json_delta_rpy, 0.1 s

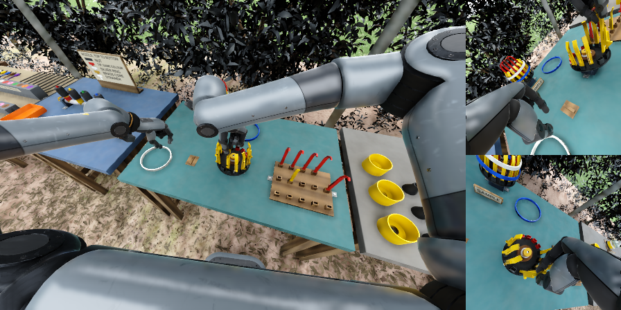R 461 59 205, -33 6 -94, 75 -59 -30, 0, tips 16 37 123, 24 52 125, 6 44 64, -14 43 57. L 512 332 153, -1 0 -100, -84 55 0, 10, tips 17 -27 124, 25 -65 125, 6 -44 75, -13 -40 66. Base. Camera 124 9 620, 61 7 -79, 11 -99 0

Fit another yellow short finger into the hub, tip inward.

{}
